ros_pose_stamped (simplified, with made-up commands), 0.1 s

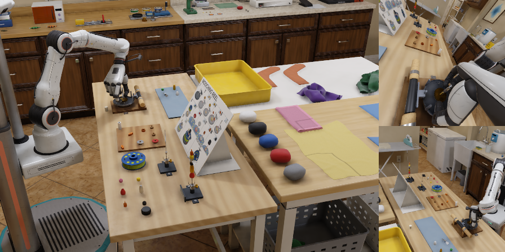R 498 86 43, 6 -7 -100, -74 -68 0, 30, tips 23 30 157, 23 102 158, 9 62 101, -15 58 89, -31 56 81. Base. Camera -260 -1877 999, 45 75 -48, 85 -52 -2
pose: {position: {x: 0.4982, y: 0.0862, z: 0.0434}, orientation: {x: 0.914, y: -0.402, z: 0.044, w: 0.020}}
gripper: {position: 0.0303}
thumb: {thumb_x: 0.0228, thumb_y: 0.0305, thumb_z: 0.1568}
index: {index_x: 0.0229, index_y: 0.1020, index_z: 0.1580}
middle: {middle_x: 0.0089, middle_y: 0.0621, middle_z: 0.1008}
ring: {ring_x: -0.0145, ring_y: 0.0576, ring_z: 0.0888}
little: {little_x: -0.0309, little_y: 0.0559, little_z: 0.0808}
base: {forward: 0.0000, left: 0.0000, turn_left: 0.000}

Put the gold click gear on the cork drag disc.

pose: {position: {x: 0.4975, y: 0.0867, z: 0.0787}, orientation: {x: 0.914, y: -0.404, z: 0.043, w: 0.020}}
gripper: {position: 0.0212}
thumb: {thumb_x: 0.0243, thumb_y: 0.0395, thumb_z: 0.1547}
index: {index_x: 0.0244, index_y: 0.0939, index_z: 0.1565}
middle: {middle_x: 0.0089, middle_y: 0.0614, middle_z: 0.1055}
ring: {ring_x: -0.0145, ring_y: 0.0566, ring_z: 0.0936}
little: {little_x: -0.0300, little_y: 0.0558, little_z: 0.0846}
base: {forward: -0.0001, left: 0.0000, turn_left: 0.000}
